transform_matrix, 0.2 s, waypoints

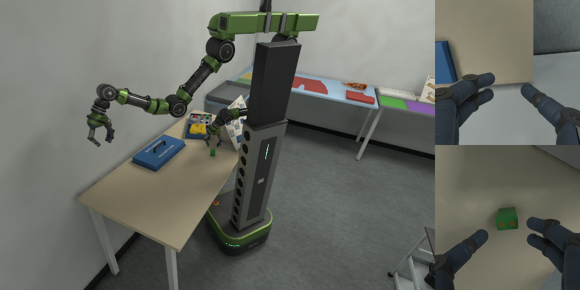R 128 207 94, 0 0 -100, -43 -90 0, 48, tips 0 -33 145, 12 32 146, -12 32 146. L 23 871 364, 0 0 -100, -42 91 0, 33, tips 0 25 146, 12 -24 146, -12 -25 147. Base. Camera -1053 897 1014, 71 -43 -56, -49 -87 6
right matrix: 0.901 -0.433 -0.005 0.128 -0.433 -0.901 -0.002 0.207 -0.003 0.004 -1.000 0.094; gripper: 0.048; thumb: 0.000 -0.033 0.145; index: 0.012 0.032 0.146; middle: -0.012 0.032 0.146
left matrix: -0.906 -0.423 -0.001 0.023 -0.423 0.906 -0.004 0.871 0.002 -0.003 -1.000 0.364; gripper: 0.033; thumb: 0.000 0.025 0.146; index: 0.012 -0.024 0.146; middle: -0.012 -0.025 0.147
base: 0.000 0.000 0.000

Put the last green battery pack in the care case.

right matrix: 0.901 -0.433 -0.005 0.128 -0.433 -0.901 -0.001 0.208 -0.004 0.003 -1.000 0.087
left matrix: -0.906 -0.423 -0.001 0.024 -0.423 0.906 -0.004 0.871 0.003 -0.003 -1.000 0.364; gripper: 0.032; thumb: 0.000 0.026 0.145; middle: -0.012 -0.024 0.147
base: -0.001 0.001 0.000
